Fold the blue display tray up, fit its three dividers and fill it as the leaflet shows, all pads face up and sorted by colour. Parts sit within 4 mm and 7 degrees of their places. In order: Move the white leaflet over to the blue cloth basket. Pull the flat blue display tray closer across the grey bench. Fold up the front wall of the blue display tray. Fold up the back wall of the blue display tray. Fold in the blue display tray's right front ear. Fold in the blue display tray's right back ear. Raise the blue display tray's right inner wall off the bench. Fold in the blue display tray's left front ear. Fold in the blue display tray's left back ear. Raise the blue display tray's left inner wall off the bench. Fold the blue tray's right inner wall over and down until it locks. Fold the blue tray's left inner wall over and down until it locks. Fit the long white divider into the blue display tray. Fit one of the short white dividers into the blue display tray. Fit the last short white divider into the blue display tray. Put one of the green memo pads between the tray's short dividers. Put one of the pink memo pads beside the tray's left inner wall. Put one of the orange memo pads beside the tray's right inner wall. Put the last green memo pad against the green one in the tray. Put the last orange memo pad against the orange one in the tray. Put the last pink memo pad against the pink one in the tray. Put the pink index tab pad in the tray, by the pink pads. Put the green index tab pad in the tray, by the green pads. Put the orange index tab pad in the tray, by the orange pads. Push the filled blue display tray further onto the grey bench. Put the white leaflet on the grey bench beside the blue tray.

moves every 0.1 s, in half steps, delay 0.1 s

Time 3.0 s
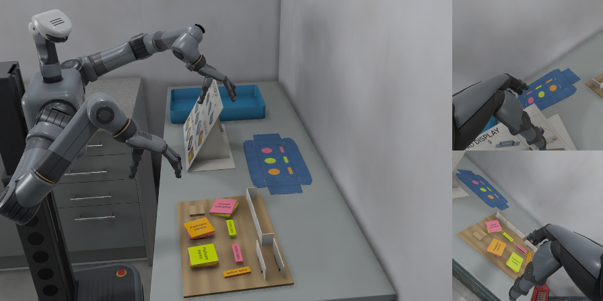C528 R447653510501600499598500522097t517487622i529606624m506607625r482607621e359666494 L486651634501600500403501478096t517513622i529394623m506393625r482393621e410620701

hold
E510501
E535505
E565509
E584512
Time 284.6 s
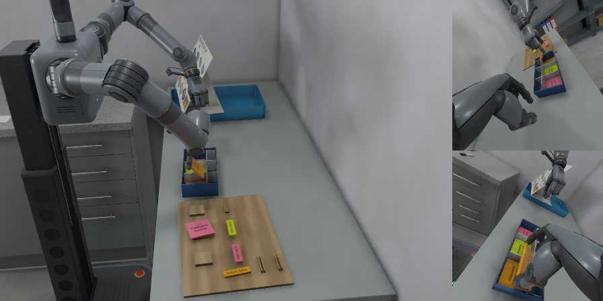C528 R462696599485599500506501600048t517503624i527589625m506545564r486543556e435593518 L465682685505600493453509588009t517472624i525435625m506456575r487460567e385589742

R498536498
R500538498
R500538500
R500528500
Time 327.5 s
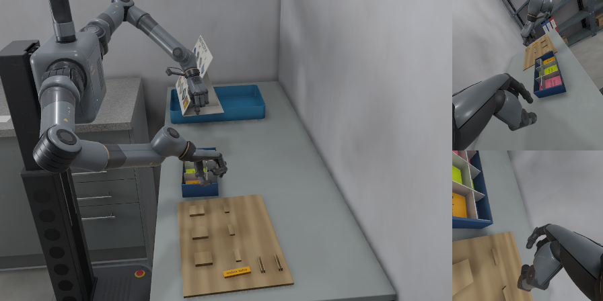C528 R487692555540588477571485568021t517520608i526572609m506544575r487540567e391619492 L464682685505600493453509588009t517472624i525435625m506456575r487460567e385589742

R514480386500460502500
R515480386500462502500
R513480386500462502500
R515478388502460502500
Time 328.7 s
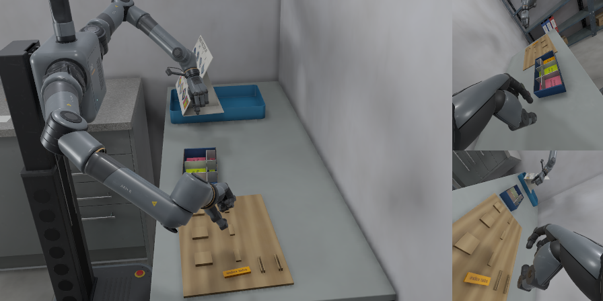C528 R495679489542590513497487599021t517520608i526572609m506544575r487540567e404618496 L464682685505600493453509588009t517472624i525435625m506456575r487460567e385589742

R507496470500488502500
hold
R502500500498498500500
hold
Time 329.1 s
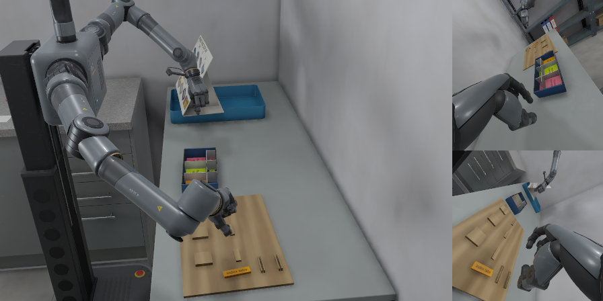C528 R495678485541590516491487599021t517520608i526572609m506544575r487540567e411621499 L465682685505600493453509588009t517472624i525435625m506456575r487460567e385589742

hold
hold
hold
R500502502
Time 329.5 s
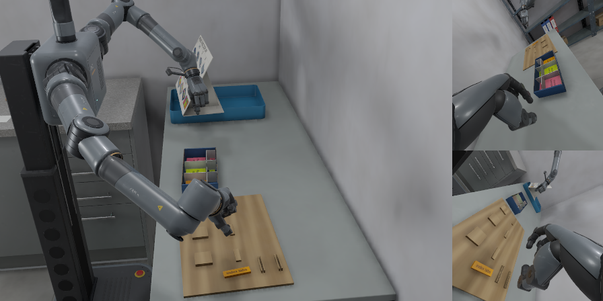C528 R496678485541590516491487599021t517520608i526572609m506544575r487540567e411621499 L465682685505600493453509588009t517472624i525435625m506456575r487460567e385589742

R500502502
hold
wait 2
R500504500 L500498500
R500510500e502512502 Le494508500
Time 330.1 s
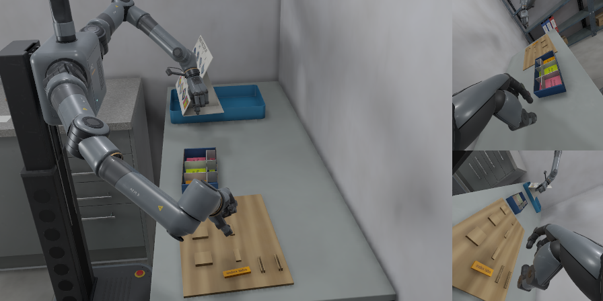C528 R496679486541590515491487599021t517520608i526572609m506544575r487540567e411622499 L465682685505600493453509588009t517472624i525435625m506456575r487460567e385589742

R500516500e500520500 Le490514500
R500522500e500524500 Le488518500
R500524500e500526500 Le486520500
R500530500e500530500 Le486524500
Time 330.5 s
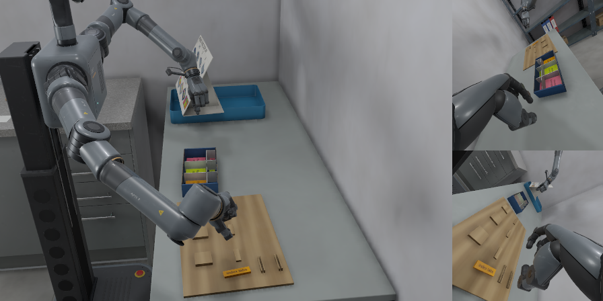C528 R496683486541590515491487599021t517520608i526572609m506544575r487540567e411627499 L465682685505600493453509588009t517472624i525435625m506456575r487460567e383593742

R500534500e500536500 Le484528500
R500536500e500538500 Le484530500
R500538500e500538500 L500498500e484530500
R500542500e502538500 Le486532498
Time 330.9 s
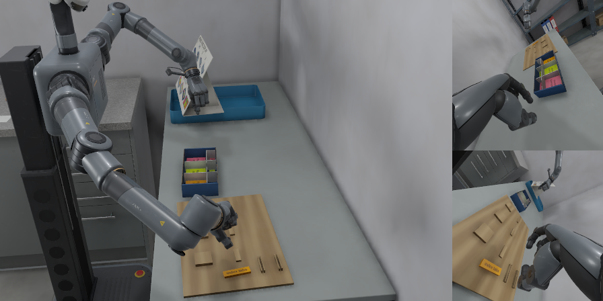C528 R496691486541590516491487599021t517520608i526572609m506544575r487540567e411635500 L464682685505600493453509588009t517472624i525435625m506456575r487460567e379599743

R500542500e500540500 Le486534498
R500540500e500542500 Le486536500
R500540500e500540500 Le488534500
R500538500e500538500 Le490532498
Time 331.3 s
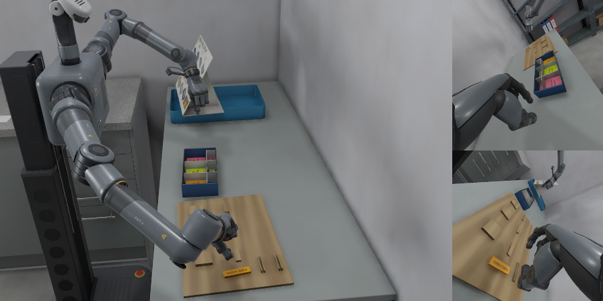C528 R496700486541590516491487599021t517520608i526572609m506544575r487540567e411644500 L464682685505600493453509588009t517472624i525435625m506456575r487460567e376607742

R500534500e498536498 L500500500e490534498
R500530500e498534498 Le490536498
R500526500e500530500 Le494530500
R498522500e500524500 L502500500e496522500
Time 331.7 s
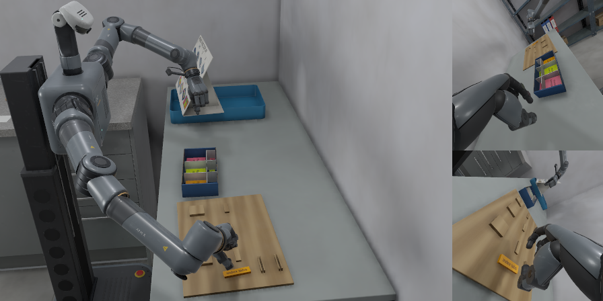C528 R496708486541590515491487599021t517520608i526572609m506544575r487540567e411652500 L464682685505600493453509588009t517472624i525435625m506456575r487460567e373614742

R498518500e500518500 L500504500e498514498
R500514500e500512500 Le498510498
hold
hold
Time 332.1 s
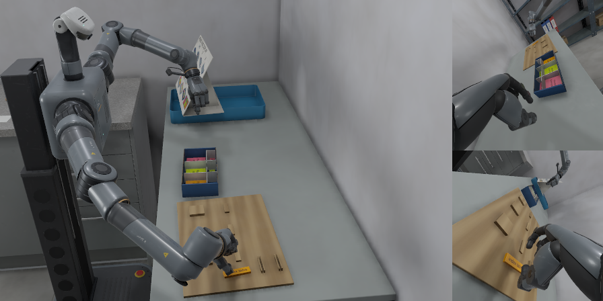C528 R496711486541590516491487599021t517520608i526572609m506544575r487540567e411654499 L464682685505600493453509588009t517472624i525435625m506456575r487460567e373616742

hold
hold
R496522504502500498500
R494540506502502496500
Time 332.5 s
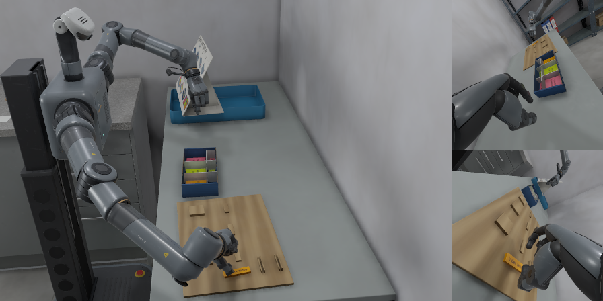C528 R495713486542590516491486599021t517520608i526572609m506544575r487540567e411655499 L464682685505600493453509588009t517472624i525435625m506456575r487460567e373616742

R496542506502502496500 L500500500
R498536502502500496500
R498532502
R500526502
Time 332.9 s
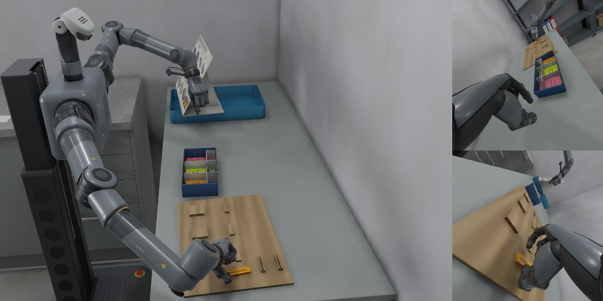C528 R495721487544588517492485599021t517520608i526572609m506544575r487540567e410659500 L464682685505600493453509588009t517472624i525435625m506456575r487460567e373616742

R500518500
R500510500
R500508500
R500508500
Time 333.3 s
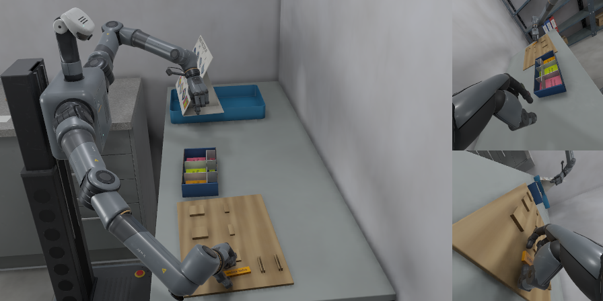C528 R495723487544588517492486599021t517521607i526572609m506544575r487540567e411661501 L464682685505600493453509588009t517472624i525435625m506456575r487460567e373616742

R500508500
Rt501499501
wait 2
Rt501504501i499495500
hold
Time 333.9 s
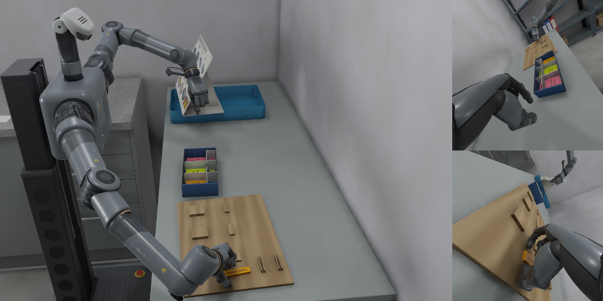C528 R495724487544588516492486599020t516521607i526571609m506544575r487540567e412661501 L464682685505600493453509588009t517472624i525435625m506456575r487460567e373616742

R500504502i500495500
Ri499495500
Rt501502501i499495500
Rt501503500i500495499
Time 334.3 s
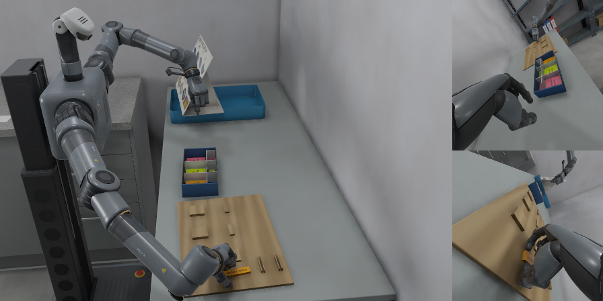C528 R495724486544588516492486599013t516525607i525564609m506544575r487540567e411661501 L464682685505600493453509588009t517472624i525435625m506456575r487460567e373616742

Rt501503500i500495499
Rt501504500i500495500
Rt501499500i500500501
Rt501501500i500499499m500500499r500500499
Rt501503499i500498498m500500497r500500497
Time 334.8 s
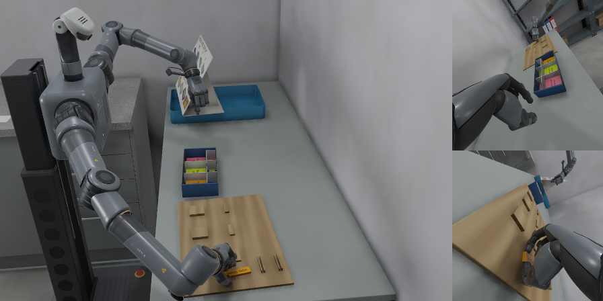C528 R495724487544588517492486599010t516526607i525560609m506544574r487540567e411661501 L464682685505600493453509588009t517472624i525435625m506456575r487460567e373616742

hold
Rt501503499i500496498m500500497r500500497
Rm500500497r500500497
Rm500500497r500500497
Rm500500497r500500497
hold
